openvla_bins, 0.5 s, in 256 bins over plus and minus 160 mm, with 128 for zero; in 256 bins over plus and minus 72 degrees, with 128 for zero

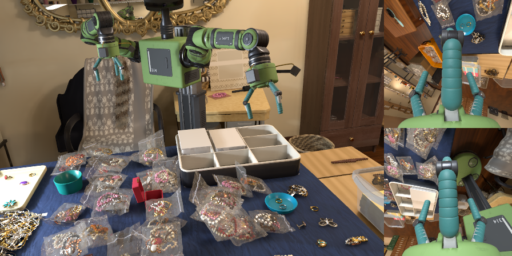R -324 -202 1281, 6 92 38, -80 -18 57, 102. L 231 -38 914, 19 98 -7, -23 11 97, 102. Camera 623, -6 -92 -38

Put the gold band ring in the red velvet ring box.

128 128 128 128 128 128 255 130 162 142 128 128 128 255
